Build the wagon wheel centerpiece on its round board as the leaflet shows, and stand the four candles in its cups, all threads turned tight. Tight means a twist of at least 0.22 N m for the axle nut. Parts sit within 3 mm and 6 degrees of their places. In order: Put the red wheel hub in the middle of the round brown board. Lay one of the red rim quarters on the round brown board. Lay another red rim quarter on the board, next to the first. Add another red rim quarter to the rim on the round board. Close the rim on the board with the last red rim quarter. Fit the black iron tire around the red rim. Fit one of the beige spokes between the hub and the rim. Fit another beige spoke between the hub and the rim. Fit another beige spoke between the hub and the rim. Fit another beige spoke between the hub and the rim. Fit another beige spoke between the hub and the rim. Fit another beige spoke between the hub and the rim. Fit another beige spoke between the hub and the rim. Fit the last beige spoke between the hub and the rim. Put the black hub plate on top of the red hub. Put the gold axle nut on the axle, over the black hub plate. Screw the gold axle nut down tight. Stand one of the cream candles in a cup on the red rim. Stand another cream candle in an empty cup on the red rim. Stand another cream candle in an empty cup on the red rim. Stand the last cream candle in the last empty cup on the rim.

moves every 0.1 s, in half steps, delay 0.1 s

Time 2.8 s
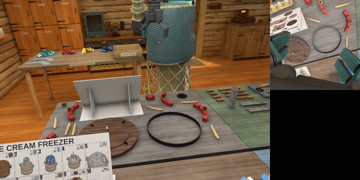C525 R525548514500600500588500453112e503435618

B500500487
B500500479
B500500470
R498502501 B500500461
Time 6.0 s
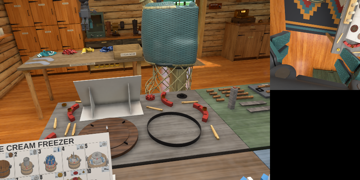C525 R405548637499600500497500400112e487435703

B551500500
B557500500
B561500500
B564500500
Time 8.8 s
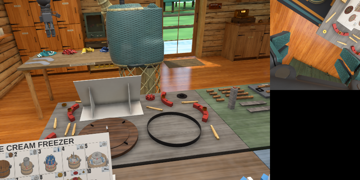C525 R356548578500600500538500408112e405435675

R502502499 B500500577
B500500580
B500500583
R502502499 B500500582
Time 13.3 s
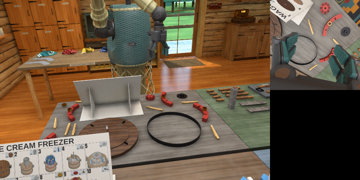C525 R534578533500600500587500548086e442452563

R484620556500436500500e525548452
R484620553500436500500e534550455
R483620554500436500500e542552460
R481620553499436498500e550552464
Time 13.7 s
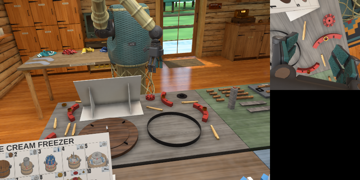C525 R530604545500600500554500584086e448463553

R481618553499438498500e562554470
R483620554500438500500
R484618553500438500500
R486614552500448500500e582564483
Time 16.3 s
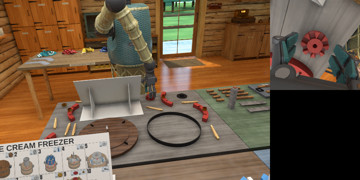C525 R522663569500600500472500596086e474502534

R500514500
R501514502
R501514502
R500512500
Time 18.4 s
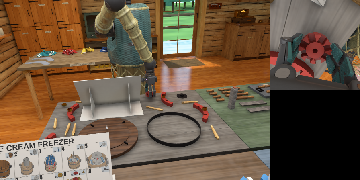C525 R523659568500600500473500596070e472498535

R537414429501516502500e429454504
R546432407500522500500e434482494
R552450394500524500500e449502487
R551460387500526500500e461512484
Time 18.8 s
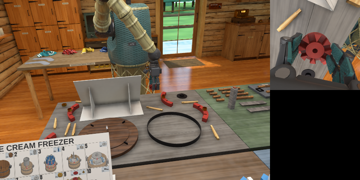C525 R530639554500600500485500599070e459488537

R546462386499526498500e472514485
R527466384499524498500e471514487
R505470380497524500500e465512489
R475476383497526500500e451508491
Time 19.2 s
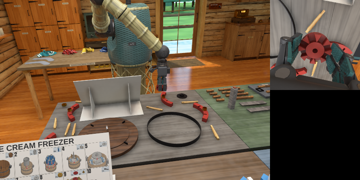C525 R539630528500600501505499600070e451492533

R446482391500526500500e440504492
R421488404500524500500e429500494
R405496420498524501500e423496499
R396500427498526501500e420496501
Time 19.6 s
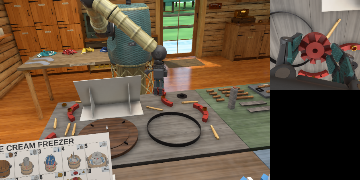C525 R528626504500600501524499597070e438494531

R394500431498526501500e419496504
R392500432498524501500e423498506
R390502434498524501500e424500508
R389502432500526500500e425504509
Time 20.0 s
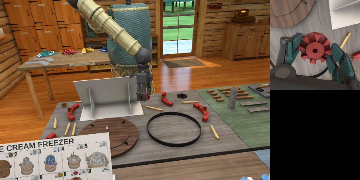C525 R505625489500600500542500591070e420494531

R389502432500526500500e430508509
R392502432500524503500e435510510
R393504434500524503500e440512509
R397516436498524501500e447518506
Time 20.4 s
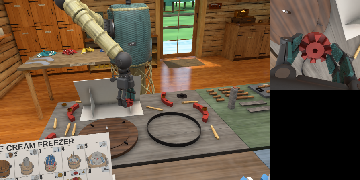C525 R480625474500600500559500581070e404497533

R404532439498520501500e456528500
R423558452498514501500e471542491
R447578467498510501500
R473576483
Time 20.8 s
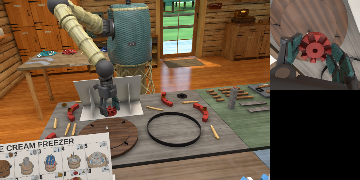C525 R461630462500600500570500572070e394504532

R491560494
R500534500
R501516502500500500500
hold
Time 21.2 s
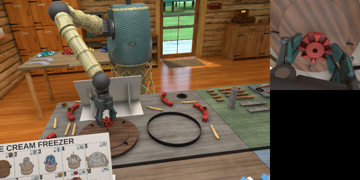C525 R455645458500600500572500570070e396512529

R503504500
hold
hold
hold
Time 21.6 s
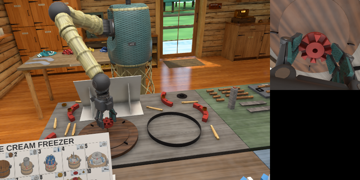C525 R455646458500600500572500570070e396512529

R501500502
hold
R501500502
hold
R501500502
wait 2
R500502500498502497500
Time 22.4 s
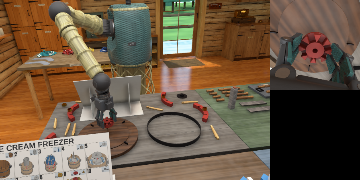C525 R455646459500600500572500570070e396512529

R496504498494504495500
R494506499494504495500
R497508500
R500512500e492512499
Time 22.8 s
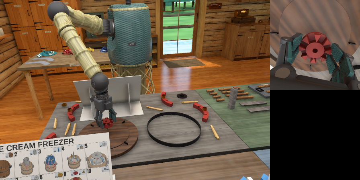C525 R455646458503600497573500568070e394512530

R502512499e494510499
R500512500e499506498
R498512501e500502500
R500512500
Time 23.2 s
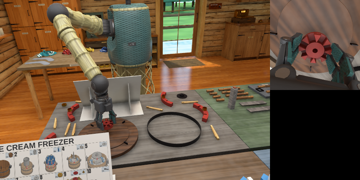C525 R454649458503600497573500568070e393514529

R501514502
R501512502
R500512500
R500512500
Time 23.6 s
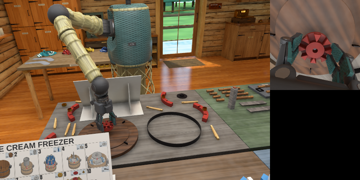C525 R454651458503600497573500568070e394515529

R501512502
R501512502
R501512502
R501514502
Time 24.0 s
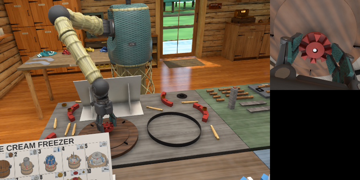C525 R454653458503600497573500568070e395516528

R501518502
R501522502
R501516502
R501510502
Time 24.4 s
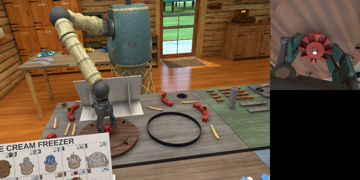C525 R455656458503600497573500568070e396518527

R501510502
R500512503
R500514503
R500512503
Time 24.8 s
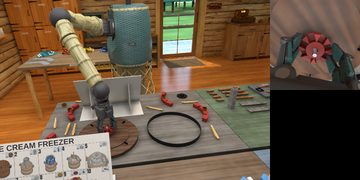C525 R455658458503600497573500568070e396519527

R501512502
R500514503
R498514501
R500510503
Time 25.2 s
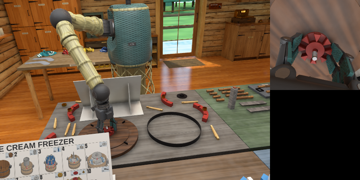C525 R455661458503600497573500568070e397521526

hold
R500502503
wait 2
R500502503500500500516
R500500503
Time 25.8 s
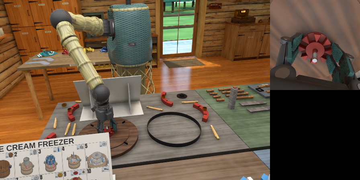C525 R454662458503600497573500568070e397521526

R500498500
R502494499
R503476500e487486507
R498454501
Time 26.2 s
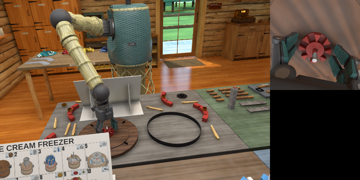C525 R454661458503600497573500568086e397521526

R482438503
R463434507500502500500
R431452510502508499500
R403478516503512500500e425480537
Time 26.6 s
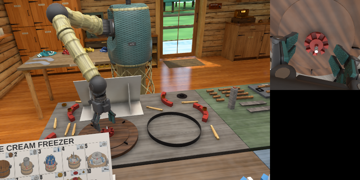C525 R450648459503600496574500567086e391512531

R384496517503516500500e420488540
R374502520501520502500e422490542
R372500518501522502500e422492546
R374500520501520502500e425496547
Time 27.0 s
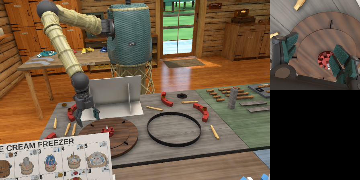C525 R426645462503600497581500558086e374509539

R372502521502520503500e426500548
R370502522504522502500
R371504526503522500500
R380506539501520502500e433496558
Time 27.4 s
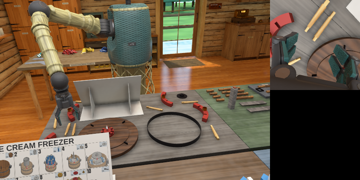C525 R397645467501600498590500544086e357509550

R398508564501520502500e435490564
R422512586501520502500e440482568
R458518606502520503500e458474558
R492524622502520503500e474464549
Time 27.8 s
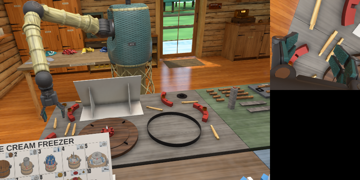C525 R376647478502600498595499531086e343508564

R516524629504520502500e491458536
R531522625503520500500e505458521
R534522616503514500500e513460511
R531520601503508500500e517466503
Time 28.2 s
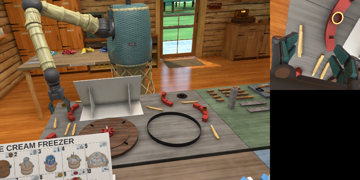C525 R375652504500600499599500516086e340500572

R525518578e516476498
R516514550503502500500e510486497
R509508523e504494499
R505504506e501498502
